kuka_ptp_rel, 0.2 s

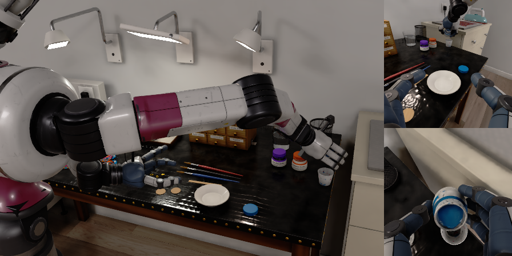R joints 100 55 42 63 50 32 1, 679 -660 84, 54 -50 -68, -66 -75 3, 43, tips 0 -28 144, 23 24 146, 0 32 147, -23 23 145. L joints 69 1 63 110 -33 63 12, 382 -246 135, 57 -81 -14, -82 -57 0, 70, tips 0 45 145, 23 -102 129, 0 -43 147, -23 -102 129. Torso joints 204. Camera -447 -709 757, 80 38 -46, 39 -92 -7

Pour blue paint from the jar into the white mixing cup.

R: PTP_REL {A1 -1.22, A2 0.82, A3 1.13, A4 1.66, A5 -8.81, A6 1.21, A7 7.45}
R: GRIP(28.6)
L: PTP_REL {A1 -0.01, A2 -0.04, A3 0.00, A4 0.01, A5 0.02, A6 0.05, A7 -0.05}
